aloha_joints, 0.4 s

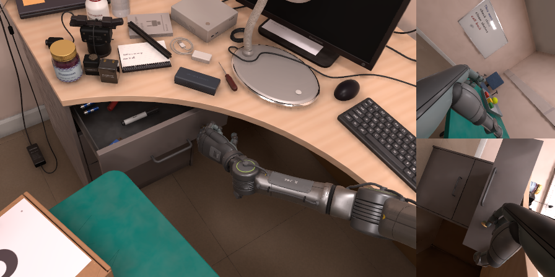R joints 5 35 67 -41 -40 11, 536 -798 612, -6 -93 -37, 100 -4 -5, 49, tips 18 11 148, 18 103 149, 7 52 89, -12 48 79, -25 46 71. L joints -5 15 114 -16 -17 118, 629 331 866, 84 -55 5, -54 -84 -6, 114, tips 18 13 147, 25 -124 148, 5 -124 149, -15 -125 145, -33 -123 122. Torso joints 650. Camera 489 -29 1622, 6 -59 -80, -98 -21 8
[-0.079, 0.255, 1.997, -0.272, -0.302, 2.067, 1.00, 0.018, 0.013, 0.147, 0.025, -0.124, 0.148, 0.005, -0.124, 0.149, -0.015, -0.125, 0.145, -0.033, -0.123, 0.122, 0.081, 0.618, 1.163, -0.711, -0.701, 0.198, 0.43, 0.018, 0.011, 0.148, 0.018, 0.103, 0.149, 0.007, 0.052, 0.089, -0.012, 0.048, 0.079, -0.025, 0.046, 0.071, 0.650]

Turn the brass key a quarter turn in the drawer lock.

[-0.079, 0.254, 1.997, -0.269, -0.302, 2.064, 1.00, 0.018, 0.013, 0.147, 0.025, -0.124, 0.148, 0.005, -0.124, 0.149, -0.015, -0.125, 0.145, -0.033, -0.123, 0.122, 0.075, 0.623, 1.158, -0.715, -0.699, 0.209, 0.41, 0.017, 0.011, 0.148, 0.018, 0.098, 0.149, 0.007, 0.052, 0.088, -0.012, 0.048, 0.079, -0.025, 0.046, 0.071, 0.650]
